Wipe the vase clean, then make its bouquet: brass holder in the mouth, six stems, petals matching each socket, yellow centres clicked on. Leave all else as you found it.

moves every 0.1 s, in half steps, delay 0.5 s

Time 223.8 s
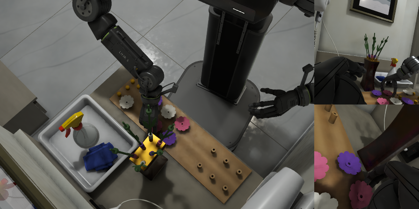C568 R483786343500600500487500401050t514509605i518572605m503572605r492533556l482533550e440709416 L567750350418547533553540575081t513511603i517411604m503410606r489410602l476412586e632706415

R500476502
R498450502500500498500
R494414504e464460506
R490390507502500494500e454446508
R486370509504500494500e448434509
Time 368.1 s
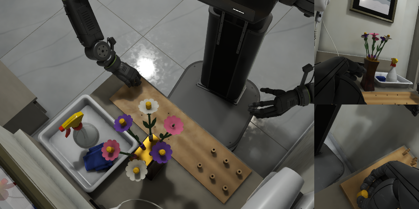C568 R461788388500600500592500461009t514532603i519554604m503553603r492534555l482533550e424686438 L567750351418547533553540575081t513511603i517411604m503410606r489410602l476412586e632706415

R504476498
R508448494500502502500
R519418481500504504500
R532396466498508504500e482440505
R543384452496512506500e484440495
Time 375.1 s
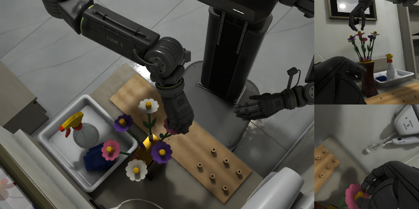C568 R503704318473596495560513421016t514529603i519558604m503557603r492534555l482533550e438652379 L555752347426564521563557553081t513511603i517411604m503410606r489410602l476412586e629711411

Rm500501500 L443508491453510486500
L445508491453510486500
L445508489453510486500e487520473
L445508491453512484500e498518462
R500498502 L445510491453512484500e496518460
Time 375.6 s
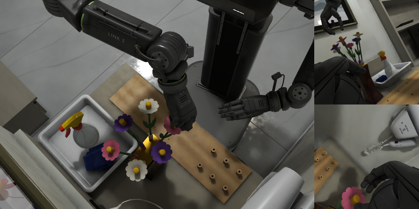C568 R504701318473596495560513421027t513520605i520559605m505559605r492534555l482533550e439651379 L544755344433574504572564527081t513511603i517411604m503410606r489410602l476412586e625716407

L445510491453512486500
L445510491453512486500
L445510491453512486500
L445510491453512486500
L445510491453512486500e474522471
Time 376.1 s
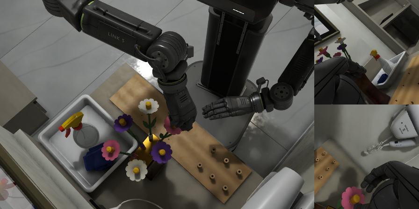C568 R504701318473596495560513421027t513519605i520559605m505560605r492534555l482533550e439651379 L533757342440578484579561500081t513511603i517411604m503410606r489410602l476412586e623721402

L445510491455512486500e480520463
L445510491455512486500e476520465
L447512491453512486500e470520472
L445512491453512486500e470520470
L445512491453512486500e470518464
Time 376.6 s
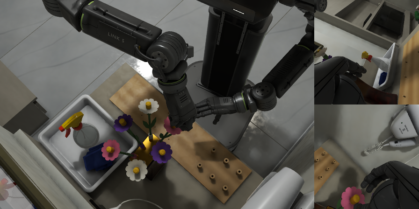C568 R504701318473596495560513421027t513519605i520559605m505560605r492534555l482533550e439651379 L523759339444575465583551478081t513511603i517411604m503410606r489410602l476412586e618724398

L445512489455512486500e468518464
L445514485455510486500e466518460
L440518473457510488500e459520448
L434522461461510488500e454520430
L433526447470508492500e449518417
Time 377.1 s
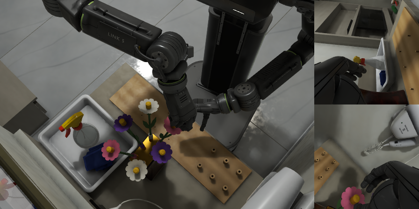C568 R504701318473596495560513421027t513519605i520559605m505560605r492534555l482533550e439651379 L512761336447566446584533457081t513511603i517411604m503410606r489410602l476412586e613728392

L435530439478506493500e445514413
L440530435486504495500
L447528437492502496500
L457524442496502498500
L465518452
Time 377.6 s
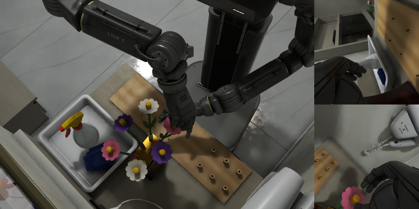C568 R504701318473596495560513421027t513519605i520559605m505560605r492534555l482533550e439651379 L500765332448552432582510444081t513511603i517411604m503410606r489410602l476412586e605732383

L478512467
hold
hold
hold
hold
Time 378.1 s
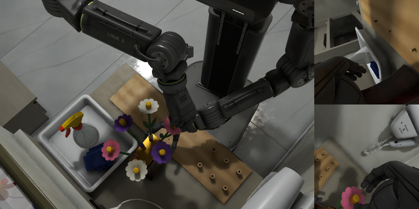C568 R504701318473596495560513421027t513519605i520559605m505560605r492534555l482533550e439651379 L487771318448546428581501441081t513511603i517411604m503410606r489410602l476412586e593734364

hold
hold
hold
R502500502
hold
hold
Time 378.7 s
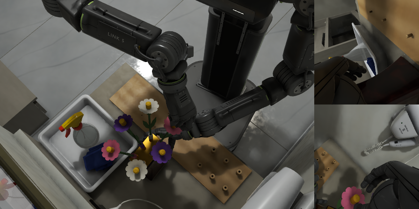C568 R504701318473596495560513421027t513519605i520559605m505560605r492534555l482533550e439651379 L485772315447546428581501441081t513511603i517411604m503410606r489410602l476412586e592733361

L498502496t500490502i500505501m500505500r500505500l500503502
R502498502 L494506492
L491508488t500491501i500506501l500504502
L493508488t500495500i500505500m500504500r500504500l500504502
L496504492t500496500i500505500m500504500r500504500
Lt500495500i500504500m500504500r500504500l500497499
L500500498t500495500i500504500m500504500r500504500
Lt500499500i500504500m500504500r500504500
Lt500501500i500504500m500505500r500504500
